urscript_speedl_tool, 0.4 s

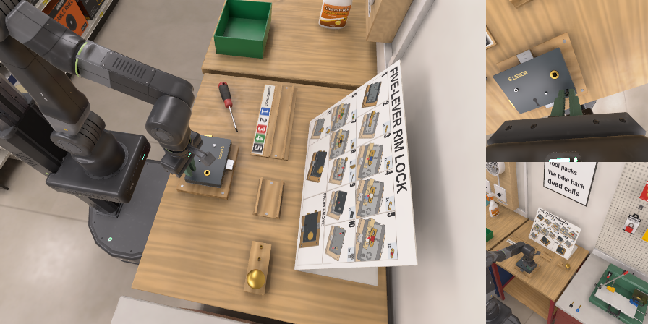R -171 700 352, 0 100 0, -46 0 -89, 8. Base. Camera 1672, -3 88 47, 100 4 0

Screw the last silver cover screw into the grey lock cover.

speedl(in_tool([0.000, 0.001, 0.018, 0.00, 0.00, 0.00]), a=5)
rq_move(254)
set_base([0.000, 0.000, 0.000])
